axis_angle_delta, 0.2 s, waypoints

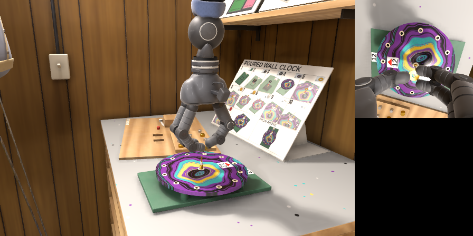R 626 -236 94, 0 1 -100, -100 -9 0, 10, tips 0 -19 159, 15 13 160, -15 15 160. Camera 385 -804 337, 29 92 -27, 95 -30 0

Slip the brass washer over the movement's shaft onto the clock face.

position: -0.2 -0.2 -0.8; gripper: 0.0; thumb: 0.0 0.3 -0.2; index: 0.0 -0.2 -0.1; middle: 0.0 -0.3 -0.2
